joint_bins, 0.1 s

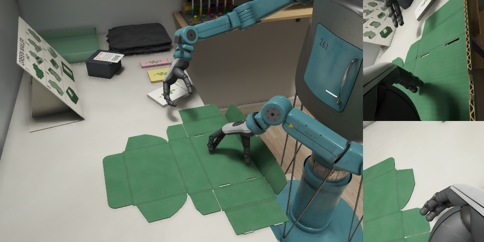R joints 37 46 -36 88 82 -58 66, 521 -207 106, -13 89 -44, 73 -21 -64, 65, tips 15 7 124, 21 87 125, 4 87 126. L joints 20 13 -47 108 5 -69 2, 420 17 22, 16 13 -98, -69 72 -2, 96, tips 15 12 123, 21 -106 124, 4 -107 125. Torso joints 309. Base. Camera 735 675 722, -19 -76 -62, -97 25 -1

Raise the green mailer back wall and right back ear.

134 118 129 103 139 121 123 174 128 128 128 128 128 128 128 128 128 128 128 127 126 128 130 128 255 128 128 128 128 128 128 128 128 128 128 128 128 128
